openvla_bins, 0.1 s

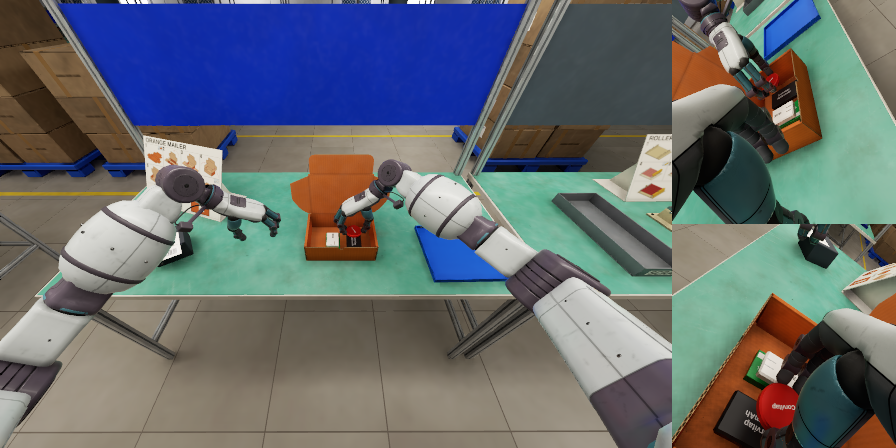R 65 19 828, 0 70 71, -100 0 0, 50, tips 22 21 153, 30 92 154, 5 91 154. L -247 30 702, -4 57 82, -96 19 -18, 70, tips 21 -13 153, 30 -104 155, 6 -103 154. Base. Head 0 45. Camera 689, 0 -71 -71

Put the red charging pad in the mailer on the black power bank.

128 135 135 128 128 128 77 128 128 128 128 128 128 128 128 128 128 128 128 128 128 128 151 128 128 128 128 128 128 128 128 128 128 128 128 128 128
